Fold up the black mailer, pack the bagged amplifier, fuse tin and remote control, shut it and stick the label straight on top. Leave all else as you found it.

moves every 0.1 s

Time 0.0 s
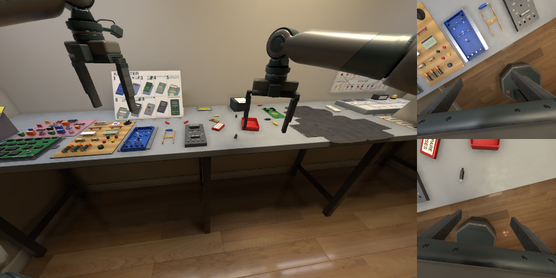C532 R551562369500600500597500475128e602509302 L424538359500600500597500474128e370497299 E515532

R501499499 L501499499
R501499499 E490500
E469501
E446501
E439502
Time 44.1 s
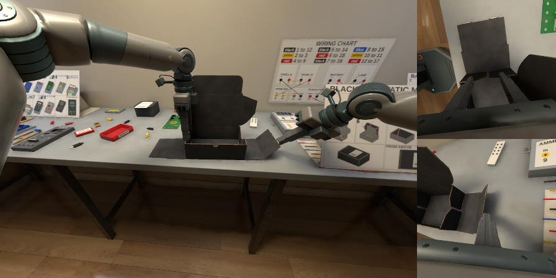C532 R567577369460577550589546500000e654536277 L477573377500600498503502600068e417495318 E500532

R473500501494493503500
R473488501492491506500
R468478501491490511500
R464475501490489514500
R471482501493492511500
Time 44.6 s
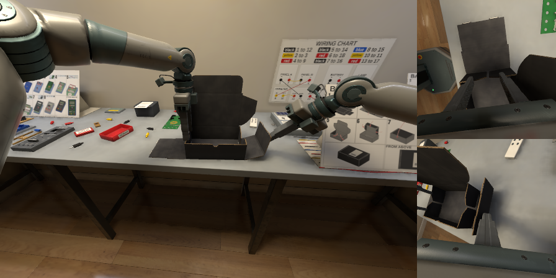C532 R555573369447577536583555505000e649534285 L477573377500600498503502600068e417495318 E500532

R483490501496495506500
hold
R497499500
hold
hold
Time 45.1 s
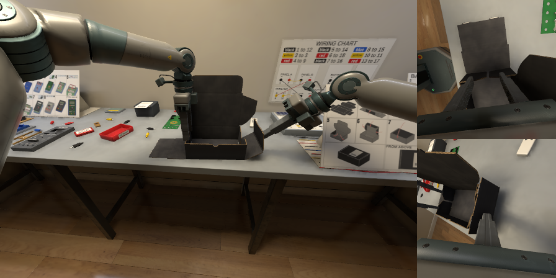C532 R551570369441575530580560507000e648534288 L477573377500600498503502600068e417495318 E500532

R507507500500500500540e503502496
R511512500500499500540
R498510500497495504527
R477502500494492508500
R459500501492490509500
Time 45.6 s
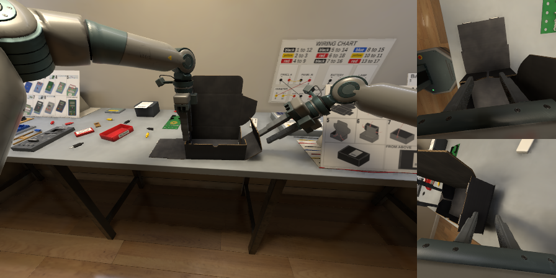C532 R551573370437573526577563508045e648536289 L477573377500600498504502600068e417495318 E500532

R452500501492490506500
R450503499e475496533
R452503497496497498500e473486530
R462503497498501486500e467467527
R476501498499504474500
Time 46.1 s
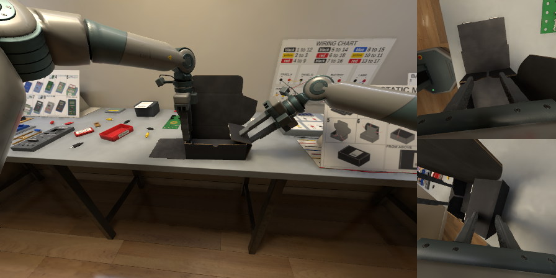C532 R533573370434574515575566509045e638533301 L477573376500600499503501600068e417495317 E500532

R487502499499506464500
R493503500499507460500
R496507501499507460500e430441526
R497511502500507463500
R499515502500506471500
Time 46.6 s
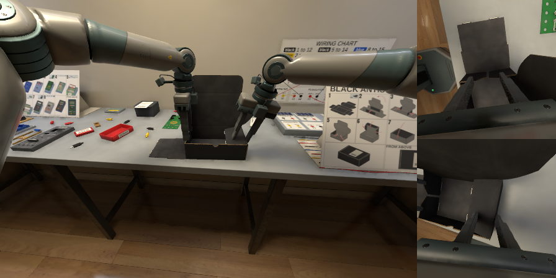C532 R530575370481597517598519501045e613508312 L477573377500600499503501600068e417495318 E500532

R500518502500504479500
R504519501
R507517501502501494500
R510512506512500498500
R512507514523500498500
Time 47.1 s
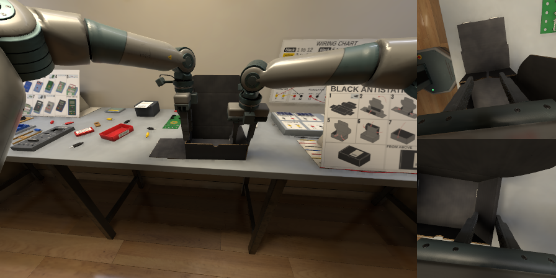C532 R531581370501598521600500497045e604504315 L477573377500600499503501600068e417495317 E500532

R510503524533500499500e516493486
R508500533539500499500
R504499537541500499500
R502498538540500499500
R500499533535499499500
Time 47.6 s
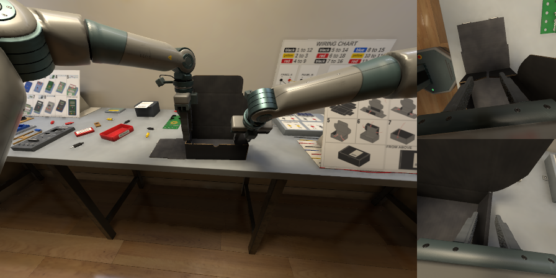C532 R535582383502575566600500497045e609504312 L477573377500600499503501600068e417495318 E500532

R499498527529499499500
R499498517519500499500
R499498508510500500500
hold
hold
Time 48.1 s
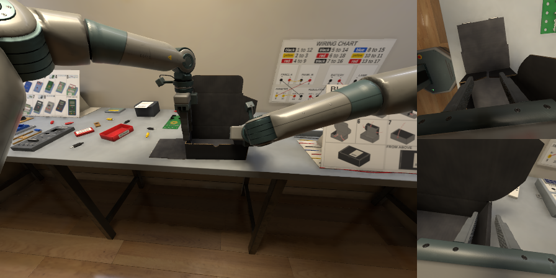C532 R535582390502555584600501497045e609510316 L477573377500600499503501600068e417495317 E500532

hold
R501499500500501499460
R501499500500502499460e495497501
R501498500500502500463e495497501
hold
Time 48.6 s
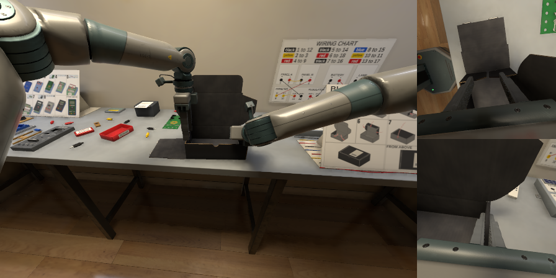C532 R535582390502554584600500497009e608510316 L477573377500600499503501600068e417495317 E500532

hold
hold
R501503500
R501507500 L499506499
R501512500 L499495499
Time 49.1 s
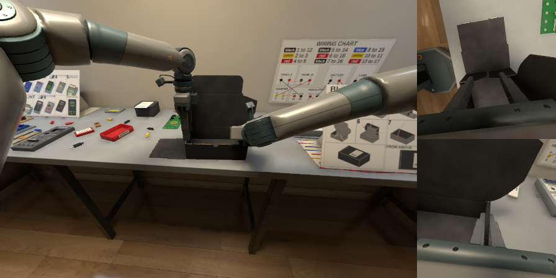C532 R535582390502554584600501497008e608510316 L477573377500600499503501600068e417495318 E500532

R501516500 L497483499500502500500
R501520500 L488477501500510500500
R501524500 L476477505500521500500
R501526500 L462487508500532500500e474509498
R501528500e493514511 L453495510500540500500e467514498
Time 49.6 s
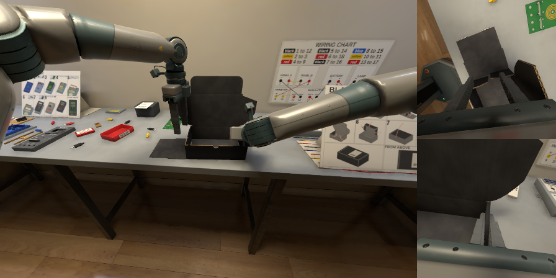C532 R535582391502554584600501497009e609511317 L469566378500600499528501596068e413495318 E500532

L448499511500545500500e463517498
L447501511500547500500e462519498
R501519500 L447502511500547500500e463519497
R501514500 L447504511500547500500e465520496
R501512500 L449511510500545500500e466522497
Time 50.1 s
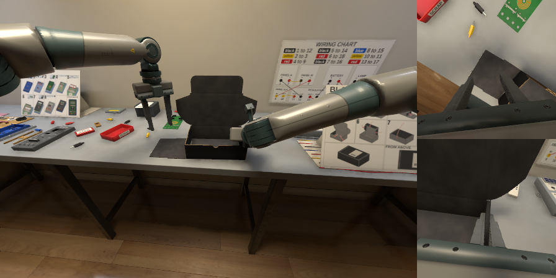C532 R535583391503554584600500496008e608511317 L447567382500600500582500558068e397502316 E500532

L451521509500543500500e467526498
L454532508500541500500e468529499
L458539507501538500500e470530499
L464539506501532501500
L471534505501526501500
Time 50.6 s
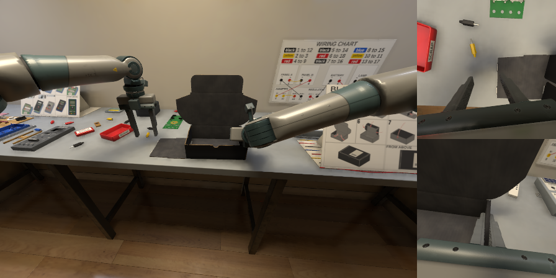C532 R535583391503554584600500496008e608510317 L429580385500600500600500506068e383514314 E500532

L482522503500517501500
hold
hold
L500500500500500500500
hold
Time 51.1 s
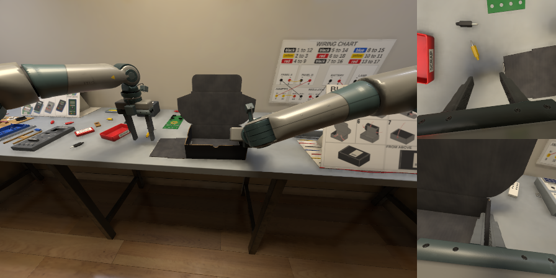C532 R535583391503554584600500496008e608510317 L425584386500600500600500495068e380517314 E500532

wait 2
L501500501
L502500502
hold
L502500501
hold
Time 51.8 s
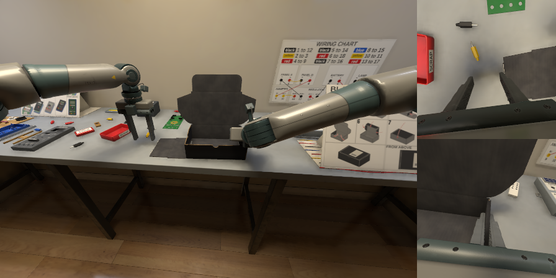C532 R535583391503554584600500496008e608510317 L425584386500600500600500496068e381518314 E500532

hold
R501509500500501500510
R501505500500500500507
R501500500
R501490500
R501489499
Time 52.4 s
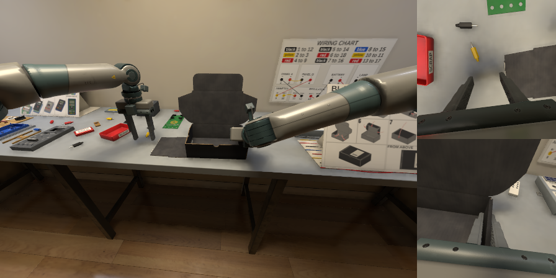C532 R535583390503555583600500496016e608510315 L426584386500600500600500496068e381517313 E500532

hold
hold
hold
hold
hold
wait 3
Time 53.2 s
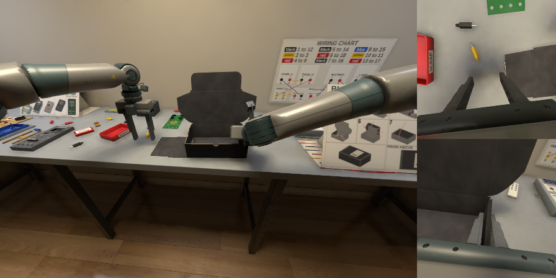C532 R535581390503555584600500496016e609509315 L426584386500600500600500496068e380517313 E500532

R501500499
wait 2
R503500500500501500492
R504500501500501500492
R504499502500501500495
R503498501500501500495
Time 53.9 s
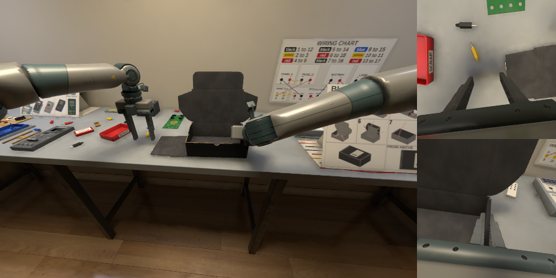C532 R536582390504555584600500495008e609510315 L425584386500600500600500496068e380517313 E500532

hold
hold
R500499499
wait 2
R500504499
R500509499
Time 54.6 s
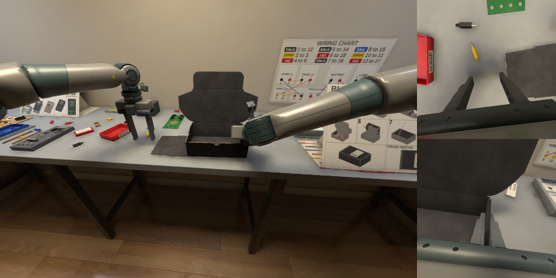C532 R537582391505555584600500495008e609510315 L425584386500600500600500496068e380517313 E500532

R500514499e498509507
R500515499e498510507
R501516499e497511508
R501521499e497515509
R501524499501500500500e497516510
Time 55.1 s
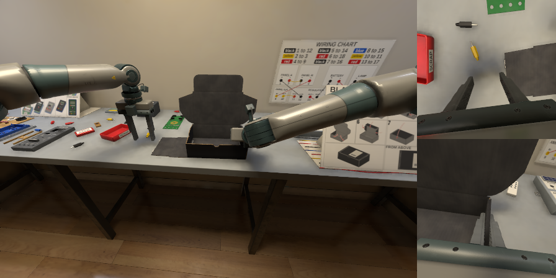C532 R536584392504555583600500495008e608512317 L426585386500600500600500496068e381518315 E500532

R501526499
hold
R501525499
R501519499
R501513499 L501500501
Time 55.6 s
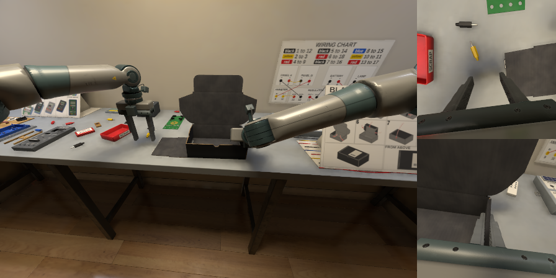C532 R536584392504555583600500495008e608512318 L426585387500600500600500496068e381518315 E500532

R501511499
hold
R501511499
hold
hold
hold
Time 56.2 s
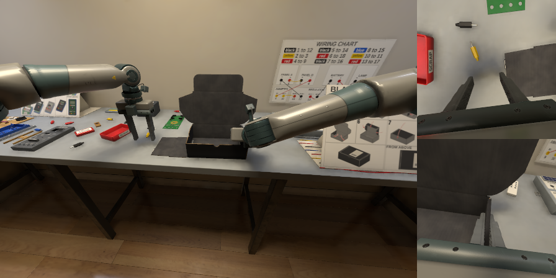C532 R536584391504555583600500495008e609512317 L426585386500600500600500496068e381518314 E500532

R501506499501500500510
R501502499501500500508
R501494500
R501487500e499495498
R501488500e498494498
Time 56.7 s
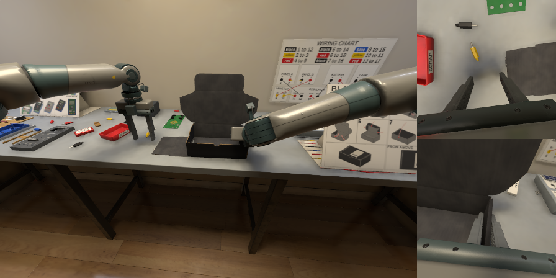C532 R536584391504556583600500495017e609511316 L426585386500600500600500496068e381517313 E500532

R500491499503500500497
hold
R501498499501500500500
hold
hold
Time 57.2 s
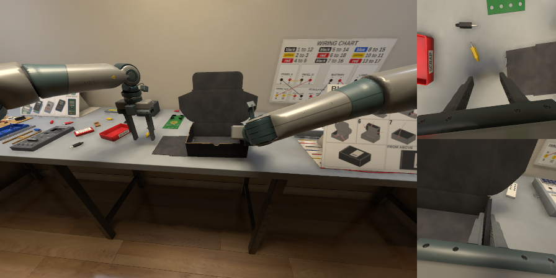C532 R536582391504555584600500495014e609509315 L426585386500600500600500496068e380517313 E500532

hold
R500499499500500500503
hold
hold
R503499500500501500491
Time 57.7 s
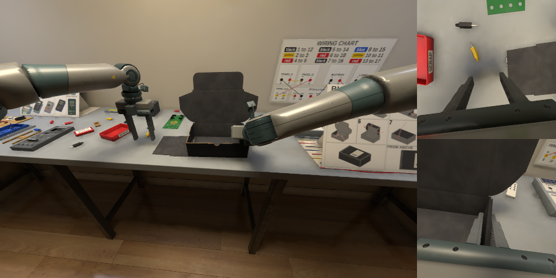C532 R537582391504555584600500495015e609509315 L426585386500600500600500496068e380517313 E500532

R506499502500502500491
R506499502501502500495
hold
hold
hold
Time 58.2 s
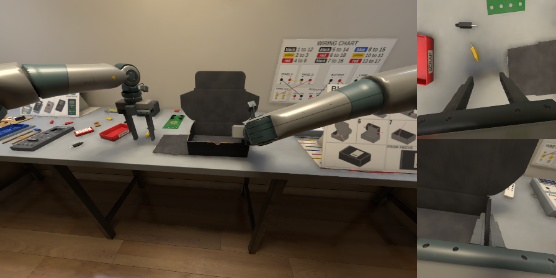C532 R538582391506554584600500493008e609510315 L426585386500600500600500496068e380517313 E500532

R501504499
R501509499
R501514499
R500515499
R500517499
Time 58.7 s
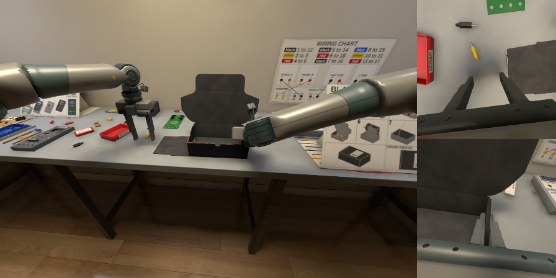C532 R538584392506556583600500493008e609511316 L426585386500600500600500496068e380518314 E500532

R500521499e496514510
R500526499
R501530499
R501531499501500500500
R501530499
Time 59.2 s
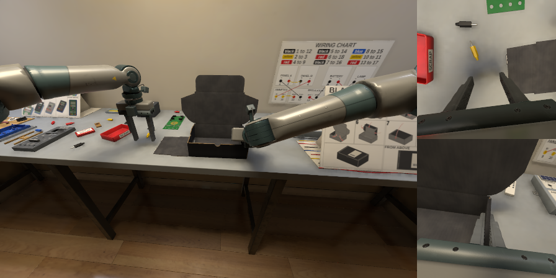C532 R538585393506555583600500493009e609512318 L426585387500600500600500496068e381518315 E500532

R501521499
R501512499
R501510499
hold
R500509499
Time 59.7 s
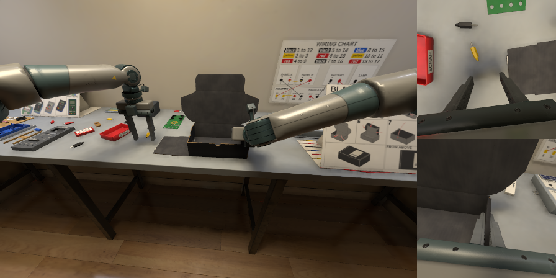C532 R538585392506556583600500493008e609512317 L426585386500600500600500496068e381518314 E500532

R500509499
hold
hold
R502502501503500500508
R502496501e499498499
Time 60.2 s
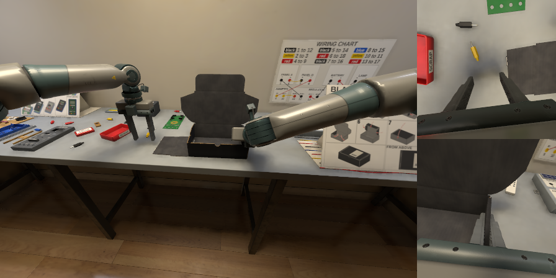C532 R538585391506557582600500493009e609512316 L426585386500600500600500496068e381518314 E500532

R503494502
R502493501
R501495499
R500498499
R500503499
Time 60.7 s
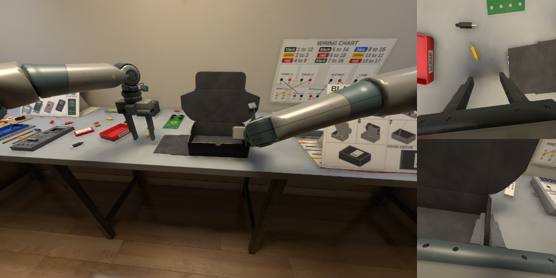C532 R539583392506554584600500493009e609510315 L426584386500600500600500496068e380517313 E500532

R500509499
R500513499
R500516499
R500517499
R501518499
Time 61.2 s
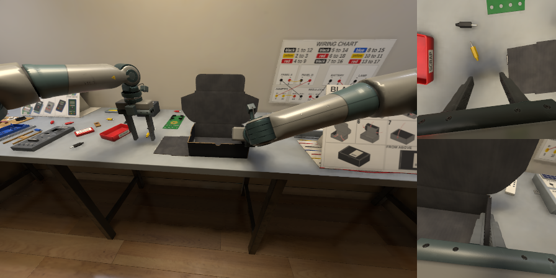C532 R538585392505557582600500493009e609512317 L426585386500600500600500496068e381518314 E500532

R501518499
hold
hold
R501513500
R501507500
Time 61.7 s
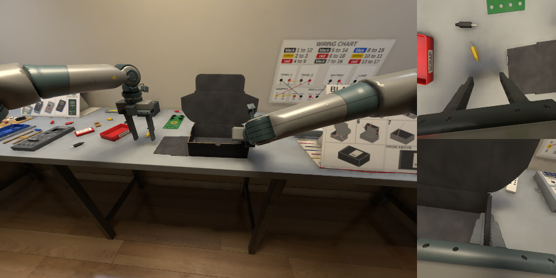C532 R538586392505559581600501493009e609512317 L426585386500600500600500496068e381518314 E500532

R501501500e497504504
R501500500e497504504
hold
hold
hold
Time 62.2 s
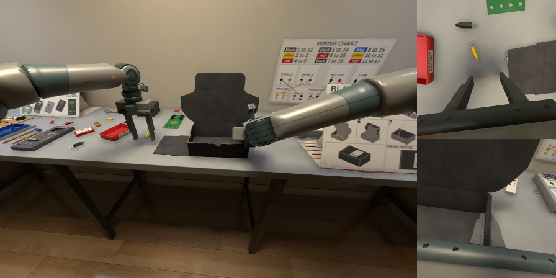C532 R538585391505557582600500494009e609511316 L426584386500600500600500496068e381518314 E500532

hold
R501501501506501499500
R502500501509501499500
R502502502510501499500
R502506502511501499500
R501509503511501499500
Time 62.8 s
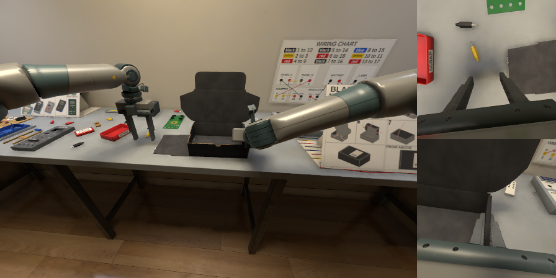C532 R538584392505554584600500494009e609512317 L426585386500600500600500496068e381518314 E500532

R501511503512501499500
R502512503512501499500
R503513503513501499500
R503514503
hold
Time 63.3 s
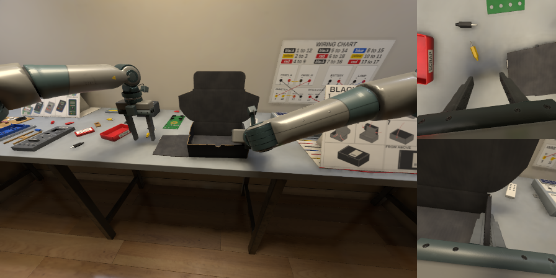C532 R537583392503551586600501495009e610513317 L426585386500600500600500496068e381518315 E500532

hold
R505516503509503498500
R506514503506504498500
R506512502503504499500
R505508502502503499500e493504506
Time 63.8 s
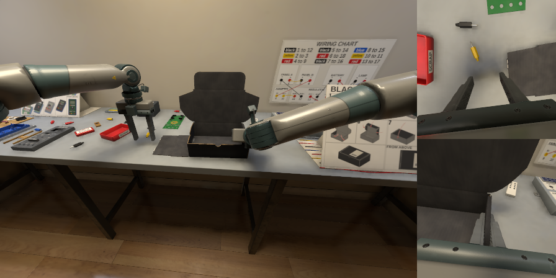C532 R538584392504554584600501494009e610513316 L426585386500600500600500496068e381518314 E500532

R504503501502502499500
R503501501502502499500
hold
hold
hold
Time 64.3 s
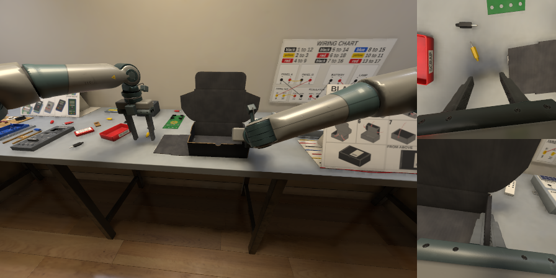C532 R538584391506555583600500493009e609511316 L426584386500600500600500496068e381517314 E500532

hold
R500499499500500500500
hold
hold
hold
R501499499501500500510
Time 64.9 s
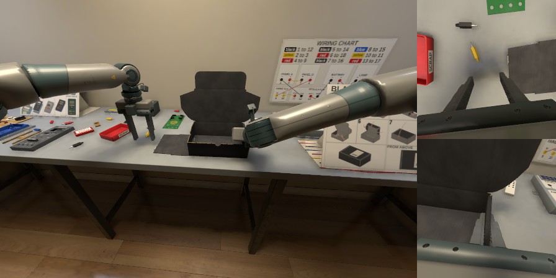C532 R538584391506555583600500493009e609511316 L426585386500600500600500496068e380517313 E500532

R501500499501500500507
hold
hold
hold
R501501500502500500500
R501502501504500500500
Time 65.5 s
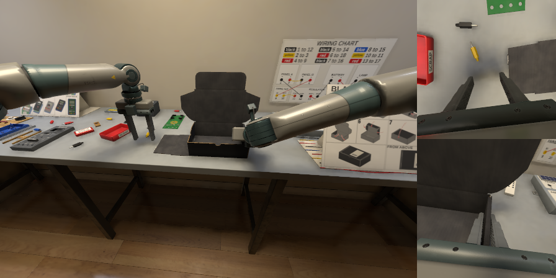C532 R538584391506555583600500493016e609511316 L426585386500600500600500496068e380517313 E500532

R501504501506500500500
R501506500507500499500
R501508500508500499500
R501511501509500499500
R501513501510500499500
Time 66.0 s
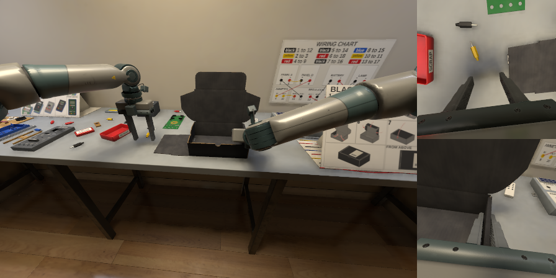C532 R538584392505552585600501493016e609512317 L426585386500600500600500496068e381518314 E500532

R502515501511500499500
hold
R503516502511501497500
hold
hold
